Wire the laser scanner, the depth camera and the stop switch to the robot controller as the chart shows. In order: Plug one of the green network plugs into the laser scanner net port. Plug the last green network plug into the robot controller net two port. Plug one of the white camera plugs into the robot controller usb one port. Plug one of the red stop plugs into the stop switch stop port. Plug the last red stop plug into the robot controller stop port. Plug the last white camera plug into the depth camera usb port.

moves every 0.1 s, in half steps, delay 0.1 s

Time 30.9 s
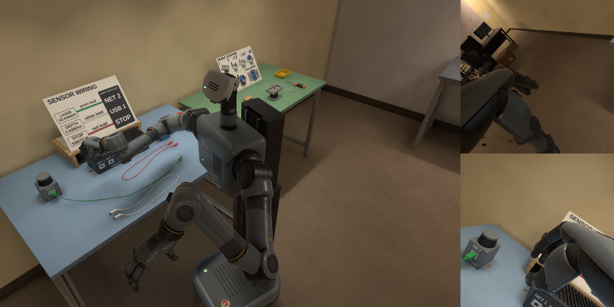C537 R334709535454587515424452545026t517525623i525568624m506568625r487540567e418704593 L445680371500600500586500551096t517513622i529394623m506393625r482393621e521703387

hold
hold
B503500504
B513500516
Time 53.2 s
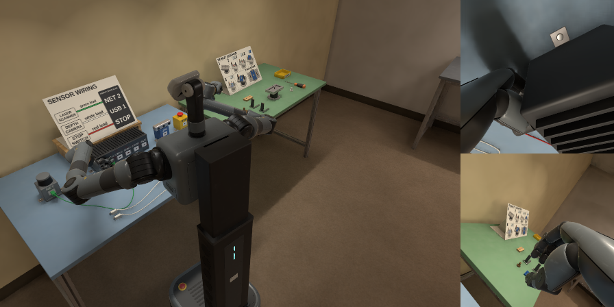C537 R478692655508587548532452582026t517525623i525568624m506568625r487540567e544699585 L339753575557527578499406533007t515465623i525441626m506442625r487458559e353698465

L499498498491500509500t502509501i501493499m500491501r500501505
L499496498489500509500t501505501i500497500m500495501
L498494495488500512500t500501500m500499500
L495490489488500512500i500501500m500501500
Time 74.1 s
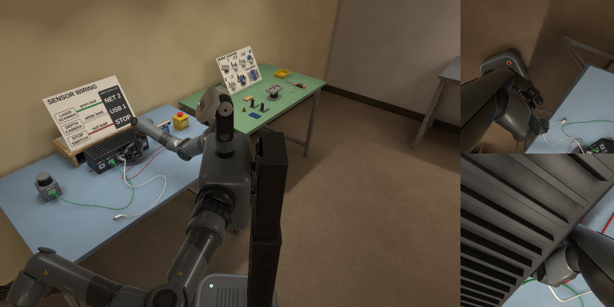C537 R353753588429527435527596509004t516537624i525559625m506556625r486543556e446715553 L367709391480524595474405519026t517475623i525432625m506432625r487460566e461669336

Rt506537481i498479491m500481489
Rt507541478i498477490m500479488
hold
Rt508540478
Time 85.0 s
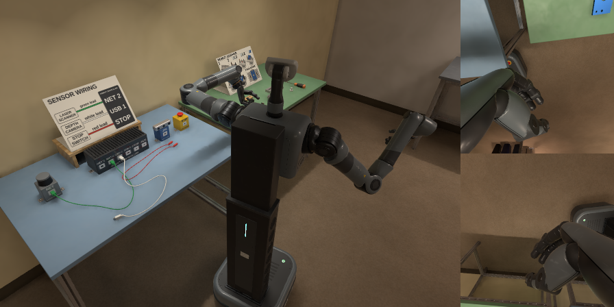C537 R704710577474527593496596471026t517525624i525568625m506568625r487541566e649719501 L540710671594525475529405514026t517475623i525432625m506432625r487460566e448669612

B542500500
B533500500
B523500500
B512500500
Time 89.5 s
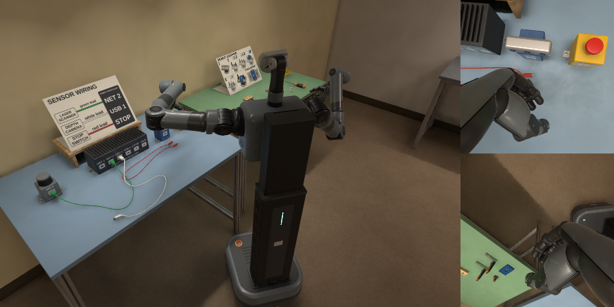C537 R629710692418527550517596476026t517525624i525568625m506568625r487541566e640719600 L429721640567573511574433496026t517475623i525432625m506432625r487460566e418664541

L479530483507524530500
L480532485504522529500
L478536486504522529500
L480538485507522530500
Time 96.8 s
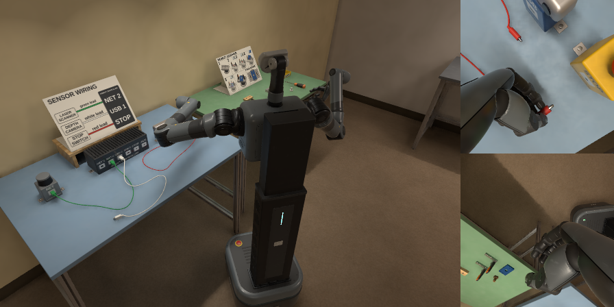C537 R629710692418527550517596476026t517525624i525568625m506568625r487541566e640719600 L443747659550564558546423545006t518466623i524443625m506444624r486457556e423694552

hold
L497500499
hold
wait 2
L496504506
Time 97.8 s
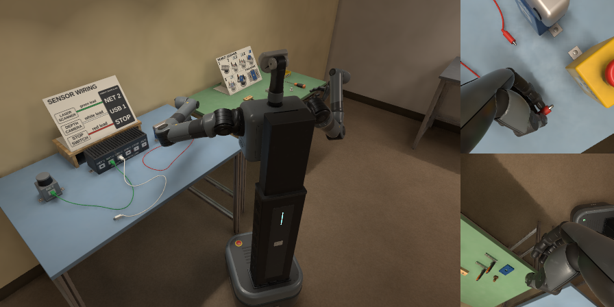C537 R629710692418527550517596476026t517525624i525568625m506568625r487541566e640719600 L440750662550564558546424545006t517466623i524443625m506444624r486457556e424695554

L473512528503500503500
L473510528502500504500
L471506529503500503500
L477504522503500503500
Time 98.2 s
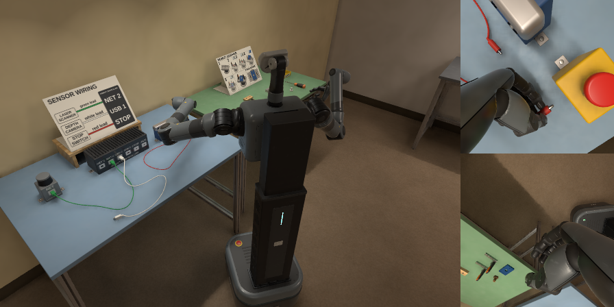C537 R629710692418527550517596476026t517525624i525568625m506568625r487541566e640719600 L434752669549564559548424543006t517466623i524443625m506444624r486457556e425697560

L482500515501500502500
L493500508
hold
L500500500
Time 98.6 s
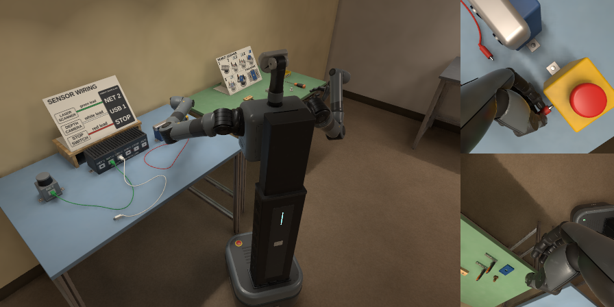C537 R629710692418527550517596476026t517525624i525568625m506568625r487541566e640719600 L431753672549564559549424543006t517466623i524443625m506444624r486457556e427697563

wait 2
L498500501
L497500503
L496500506
L496500506
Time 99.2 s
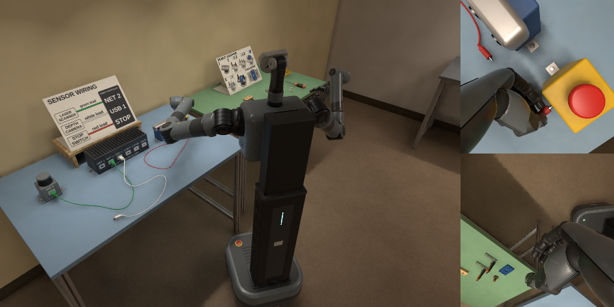C537 R629710692418527550517596476026t517525624i525568625m506568625r487541566e640719600 L430752672548564559549424543006t517466623i524443625m506444624r486457556e427697563

L495500504
L495498504
L494498505
L494500507
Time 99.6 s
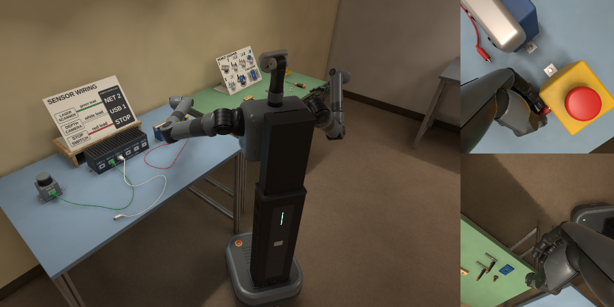C537 R629710692418527550517596476026t517525624i525568625m506568625r487541566e640719600 L429753673549564559549424543006t517466623i524443625m506444624r486457556e427697564

hold
L495498504
hold
hold
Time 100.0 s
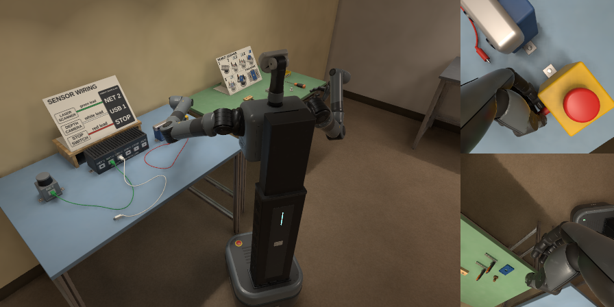C537 R629710692418527550517596476026t517525624i525568625m506568625r487541566e640719600 L429753673549564559549424543006t517466623i524443625m506444624r486457556e427697565

L496498506t503479493i499511496m500511494
L494498507t505468485i499517492m500517490r500500501
L493500508t506463482i498520491m500519489
L491500509t506463481i498521490m500520488
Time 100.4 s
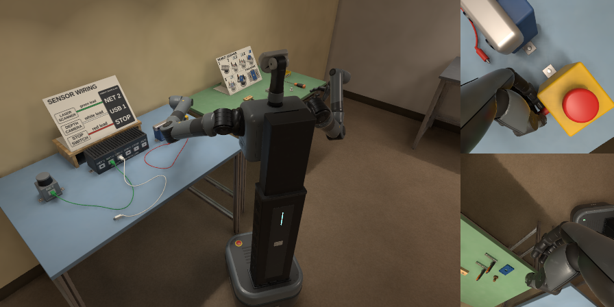C537 R629710692418527550517596476026t517525624i525568625m506568625r487541566e640719600 L429753673549564559549424543005t516465623i524443624m506444624r486457557e427697565

L489498509
L490498511t507463481i498520491r500500499
Lm500519489
Lt505476488i499514494m500508496
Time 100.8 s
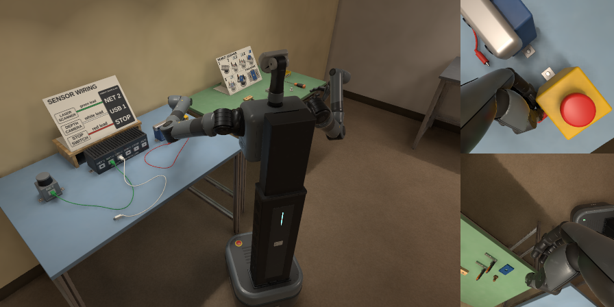C537 R629710692418527550517596476026t517525624i525568625m506568625r487541566e640719600 L427752674549564559549424543000t516455620i524447623m506452620r486457557e428697566

L504502505t504481491i499512495m500506498r500500501
L509502500t503484493i499510496m500505498
R501502502 L511504499t502491496i500506497m500501499r500501503
L509504500500502500500t501504501i500497500m500492502r500501505
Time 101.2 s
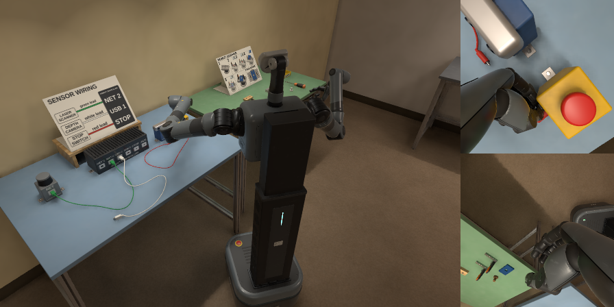C537 R628710692418527550517596476026t517525624i525568625m506568625r487541566e640719600 L428752674548564560549424543000t517456621i524447624m506451622r486457557e427697565

R500500500 Lt500513503i501491501m500487503r500501505
Lt500513503i501491501m500487503r500501506
R499500503 Lt500511502i501493501m500489503r500501505
L500502500t500506501m500496501
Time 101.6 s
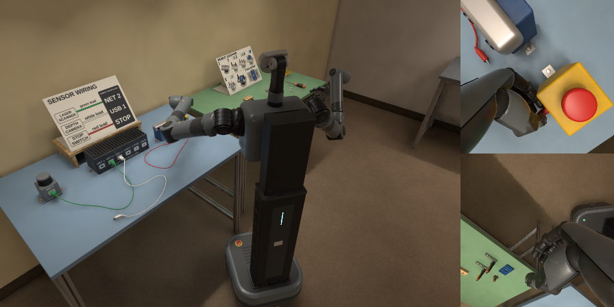C537 R629710692418527550517596476026t517525624i525568625m506568625r487541566e640720600 L429752674549564559549424542012t517467623i525439624m506438624r487459564e427697565

Lt500502500m500499500
Lm500501500
R500500500 L499498498t500499500
L499500498
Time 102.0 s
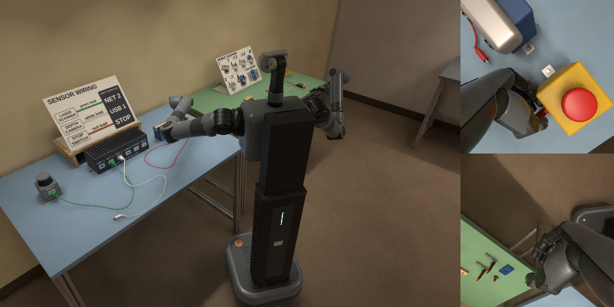C537 R629710692418527550517596476026t517525624i525568625m506568625r487541566e640719600 L429752674549564559549424542017t517470623i525437625m506436625r487460566e427697565

L501502502
hold
L503502503
hold
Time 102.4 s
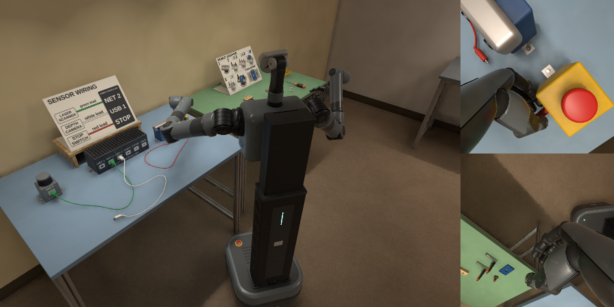C537 R629710692418527550517596476026t517525624i525568625m506568625r487541566e640719600 L429753674549564559549424542016t517469624i525437625m506437625r487460566e427697565

Lt500495500i500505500m500506500
hold
Lt500495500i500505500m500506500
Lt500499499i500501499m500501499
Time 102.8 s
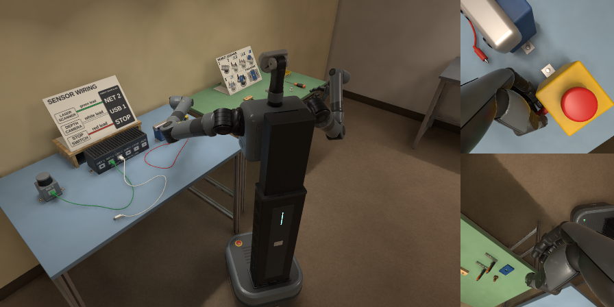C537 R629710692418527550517596476026t517525624i525568625m506568625r487541566e640719600 L429753674549564559549424542010t517467624i525440625m506441625r487460566e428697565

Lt501484494i499507497m500508496r500500499
Lt504470486i499514494m500514492r500500497
Lt506461479i498519491m500519489
Lt506463481r500500497
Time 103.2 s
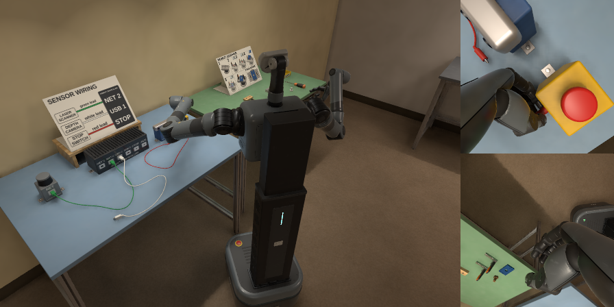C537 R629710692418527550517596476026t517525624i525568625m506568625r487541566e640719600 L429753674549564559549424542006t517464623i525441624m506442624r487459564e428697565

Li498519492r500500497
hold
Lr500500497
L498500501
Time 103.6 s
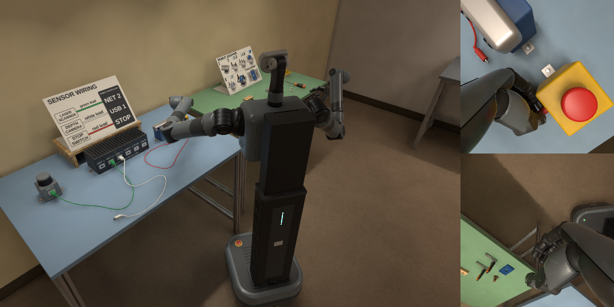C537 R629710692418527550517596476026t517525624i525568625m506568625r487541566e640719600 L429753674549564559549424542005t516463623i525442624m506442624r487459561e428697565

Lr500499497
L495500504
L493500508
R500500500 L491500509r500499498
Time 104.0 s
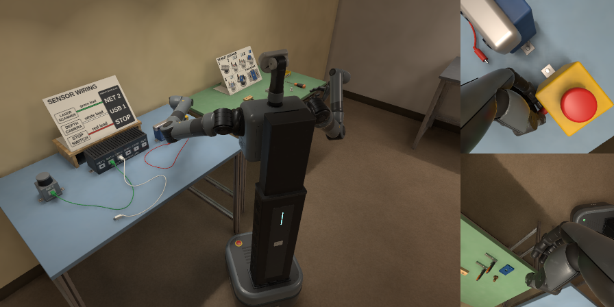C537 R629710692418527550517596476026t517525624i525568625m506568625r487541566e640719600 L429753674549564559549424542005t516463623i525442624m506443624r487459558e428697566

L490500511
L486500513
L486498513
hold
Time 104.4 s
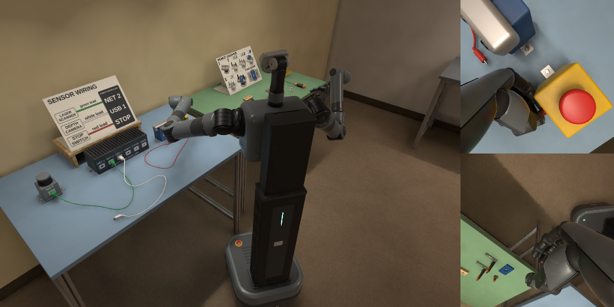C537 R629710692418527550516596476026t517525624i525568625m506568625r487541566e640719600 L428753674549565558549424543004t514463623i524443624m506443624r486458556e428697567

Lt510466482i499517492m500517491r500499500
Lt510470486i499514494m500514493
Lt509474489i499512495m500512494r500500501
L492498510t508479492i499509497m500510496r500501502
L496500506t508484495i499507498m500507497r500501503
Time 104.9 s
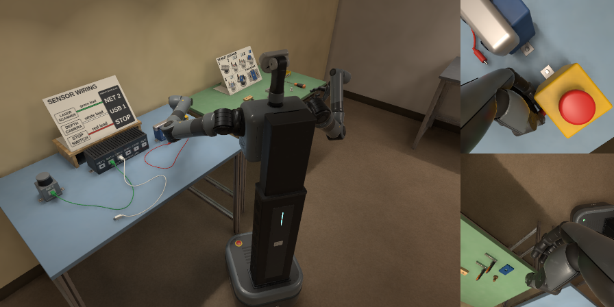C537 R629710692418527550516596476026t517525624i525568625m506568625r487541566e640719600 L428753674549565558549424543004t514464623i524443624m506443624r486457556e428697567

L501500502t507489497i500505499m500505498r500501503
L504500498t506494499i500503499m500503499r500501503
L504500498t504495499i500502499m500502499r500501503
hold
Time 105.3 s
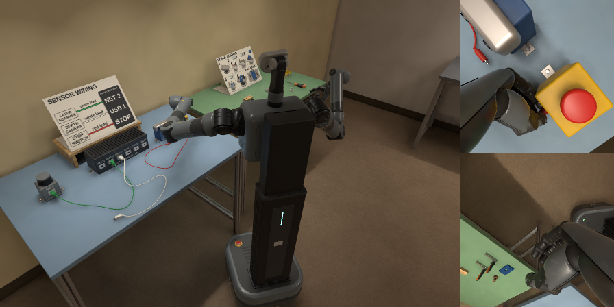C537 R629710692418527550517596476026t517525624i525568625m506568625r487541566e640719600 L429753674549564559549424542006t518464623i525442625m506443624r487459560e428697565

Lt501494498r500500502
hold
hold
L503502501498500501500t501497500i500502500m500501500
L503500501495500504500t501500500i500501500m500500501r500500499
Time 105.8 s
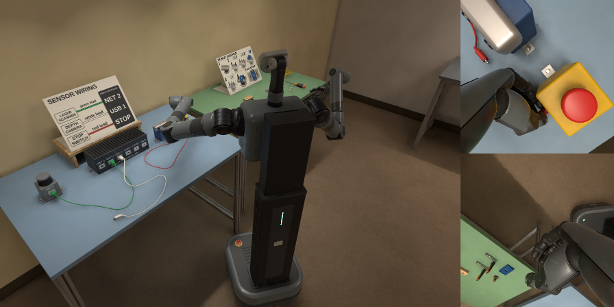C537 R629710692418527550517596476026t517525624i525568625m506568625r487541566e640719600 L429753674549564559549424542006t518465623i525441624m506443624r487459563e428697565

Lt500501500i500499500m500499500
Lt500502500i500498500m500498500
L498496496t500502500i500497500m500497500
L495490489t500503500i500497500m500497500
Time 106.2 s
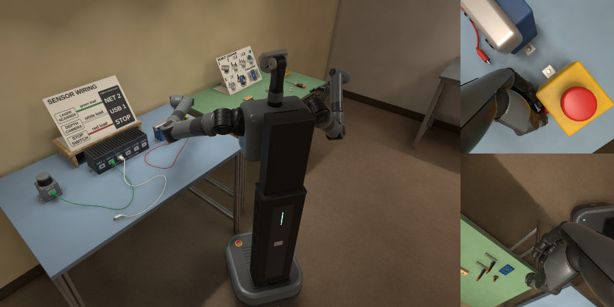C537 R629710692418527550517596476026t517525624i525568625m506568625r487541566e640719600 L429753674547566558551426544009t519466624i525440625m506441625r487459562e428697566

L490482483t500508500i501493500m500492500r500500502
L488476475t499507500r500501503
L489470466r500501504e481476467
L495470460t499502500m500498500e480474461
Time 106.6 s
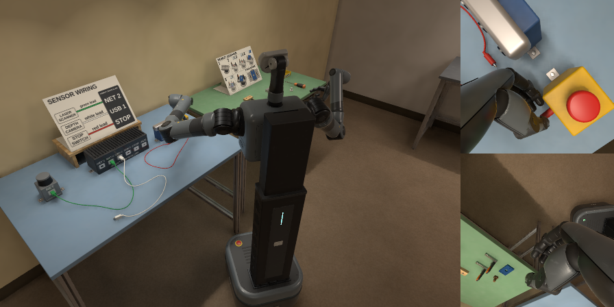C537 R629710692418527550517596476026t517525624i525568625m506568625r487541566e640719600 L427749670547566558551426544023t518473624i525433625m506434625r487459564e426695562

L512480473500496500500
L528492485502488499500
L549496491504478498500
L561498490504472498500
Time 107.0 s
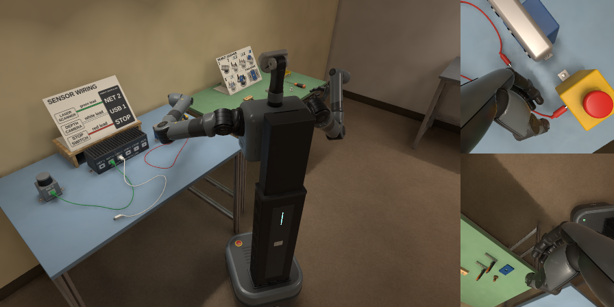C537 R629710692418527550517596476026t517525624i525568625m506568625r487541566e640719600 L429745664545566561549425545026t517475624i525432625m506432625r487460566e423692556

L556498492504476498500
L541498494502484499500e512530497
L521500497e513530499
hold
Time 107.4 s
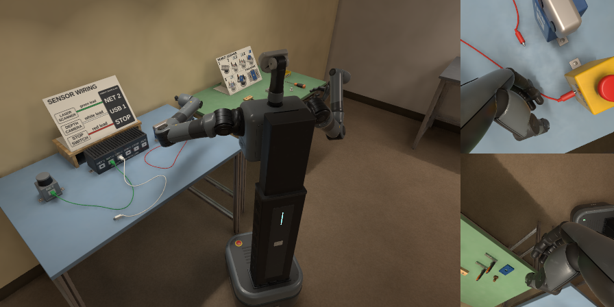C537 R629710692418527550517596476026t517525624i525568625m506568625r487541566e640719600 L440744663534564569540424551026t517475624i525432625m506432625r487460566e424696553

hold
hold
L493500499
L482502499
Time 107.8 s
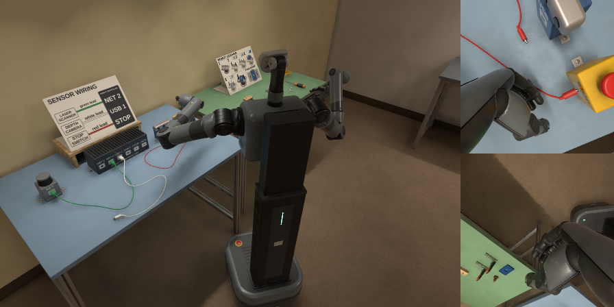C537 R629710692418527550517596476026t517525624i525568625m506568625r487541566e640719600 L441744663534564569539424552026t517475624i525432625m506432625r487460566e425698554

L472508502503498501500
L466510507503498503500
L463514510504496505500
L467516515504496505500
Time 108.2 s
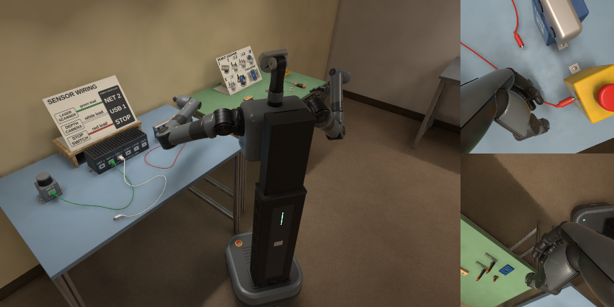C537 R629710692418527550517596476026t517525624i525568625m506568625r487541566e640719600 L435746663533564570540424551026t517475624i525432625m506432625r487460566e425698553

L473520519504496505500
L480520524504496505500
L489522529504496505500
L494522531
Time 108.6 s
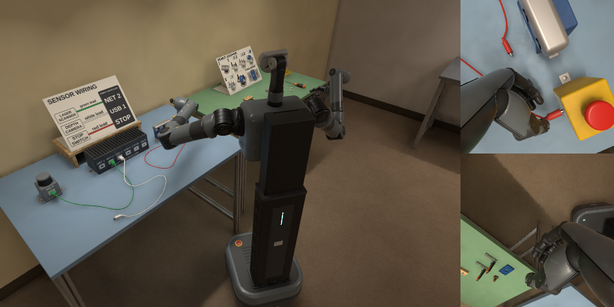C537 R629710692418527550517596476026t517525624i525568625m506568625r487541566e640719600 L429750668529562573541423550026t517475624i525432625m506432625r487460566e426700555

L501520526503498503500
L506516517
L504506509
L501502502500500500500
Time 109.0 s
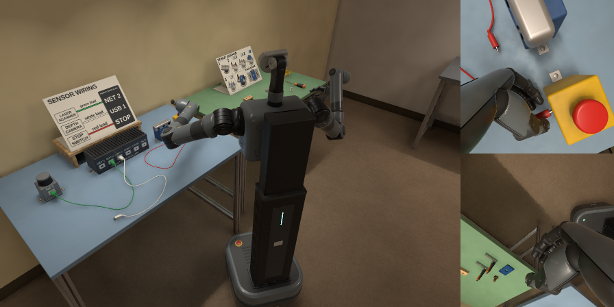C537 R629710692418527550517596476026t517525624i525568625m506568625r487541566e640719600 L429754673526561575541423549026t517475624i525432625m506432625r487460566e428702560

hold
Lt499496500i500503500m500503500
Lt499494500i500505500m500505500
Lt500494500i500505500m500505500
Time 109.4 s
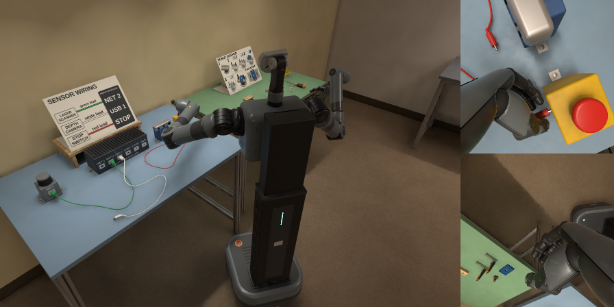C537 R629710692418527550517596476026t517525624i525568625m506568625r487541566e640719600 L429754674526561575541423549023t517473624i525433625m506434625r487460566e429703560

Lt500499500i499505500m500505500
Li499505500m500505500
Li499506500m500505500
Li499506500m500506500
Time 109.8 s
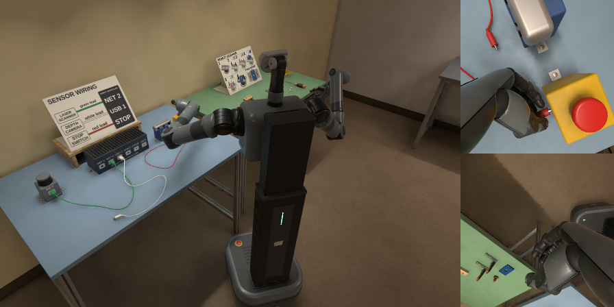C537 R629710692418527550517596476026t517525624i525568625m506568625r487541566e640719600 L429754674526561575541423549015t517471624i525440625m506440625r487460566e429703560

Li499506500m500506500
Li499506500m500506500
Lt501489497i500504498m500503498
Lt503473491i499510495m500509494r500500498
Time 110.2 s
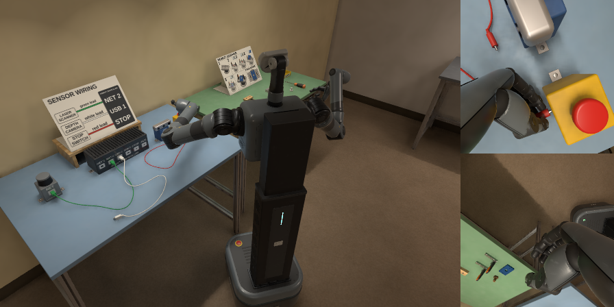C537 R629710692418527550517596476026t517525624i525568625m506568625r487541566e640719600 L429754674526561574541423549010t516472624i524446626m506446626r487460566e429703560

Lt505461482i499516491m500515490r500500497
Lt506460480i498519490m500518489
Li498520490m500519489r500500497
L500502500r500500497
